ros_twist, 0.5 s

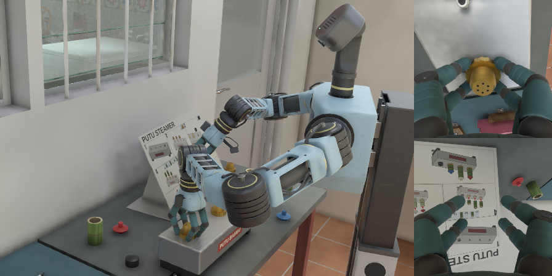R 475 -94 206, 55 14 -82, 2 98 18, 46, tips 19 -31 131, 19 31 131, -19 31 131, -19 -31 131. L 409 209 116, 0 0 -100, -85 52 0, 28, tips 20 21 130, 19 -23 130, -19 -21 130, -19 21 130. Base. Camera 119 1395 826, 20 -92 -33, -97 -23 7

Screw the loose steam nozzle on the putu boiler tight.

right_twist: {linear: {x: 0.000, y: 0.000, z: 0.000}, angular: {x: 0.00, y: 0.00, z: 0.00}}
right_gripper: {position: 0.046}
right_thumb: {thumb_x: 0.000, thumb_y: 0.000, thumb_z: 0.000}
right_index: {index_x: 0.000, index_y: 0.000, index_z: 0.000}
right_middle: {middle_x: 0.000, middle_y: 0.000, middle_z: 0.000}
right_ring: {ring_x: 0.000, ring_y: 0.000, ring_z: 0.000}
left_twist: {linear: {x: -0.001, y: 0.000, z: 0.003}, angular: {x: 0.00, y: 0.00, z: 1.19}}
left_gripper: {position: 0.046}
left_thumb: {thumb_x: -0.002, thumb_y: 0.024, thumb_z: 0.003}
left_index: {index_x: 0.000, index_y: -0.018, index_z: 0.003}
left_middle: {middle_x: 0.000, middle_y: -0.020, middle_z: 0.003}
left_ring: {ring_x: 0.000, ring_y: 0.024, ring_z: 0.003}
cmd_vel: {linear: {x: 0.000, y: 0.000}, angular: {z: 0.000}}
